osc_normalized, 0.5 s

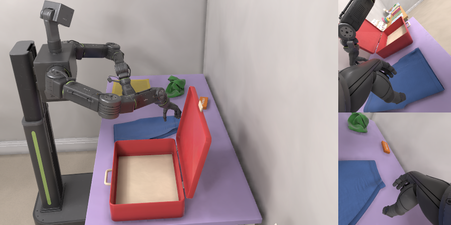R 618 -161 126, -1 0 -100, 89 45 -1, 55, tips 13 5 105, 18 73 106, 3 73 105, -11 74 102, -23 74 92. L 396 -8 137, -1 -1 -100, -35 94 0, 50, tips 12 -8 104, 18 -71 105, 3 -71 106, -11 -71 102, -23 -73 92. Base. Camera 383 -1742 1097, 12 85 -51, 99 -14 0

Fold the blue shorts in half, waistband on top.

[0.114, 0.181, -0.079, 0.005, -0.005, -0.034, -0.43, 0.000, -0.008, 0.000, 0.000, 0.009, 0.000, 0.000, 0.007, 0.000, 0.000, 0.000, 0.000, 0.003, 0.007, -0.006, 0.550, 0.097, -0.063, -0.011, 0.003, 0.454, -0.36, -0.001, 0.011, 0.000, 0.000, -0.021, 0.000, 0.000, -0.015, 0.000, 0.000, -0.012, 0.000, 0.002, -0.014, -0.002, 0.000, 0.000, 0.000]
